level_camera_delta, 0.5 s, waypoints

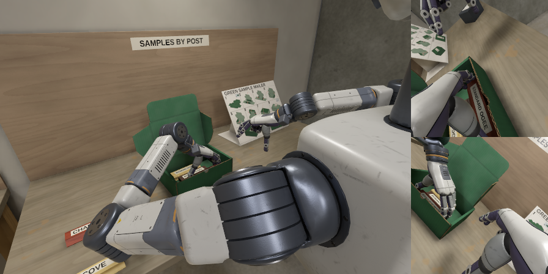R 166 360 703, -24 96 16, -77 -28 57, 96, tips 15 -12 123, 23 106 124, 6 107 125, -10 40 66, -21 39 60. L -22 461 648, 0 100 0, -81 0 -58, 96, tips 15 23 117, 21 -118 117, 4 -117 120, -12 -112 118, -28 -107 100. Base. Camera 508, -2 43 90, 100 5 0

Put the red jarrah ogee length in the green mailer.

R500500500t500501500i500501499m499501500r500500500l500500500 L500534500501500500500t499479506i499516505m499512502r502503501l500500500 B500500500
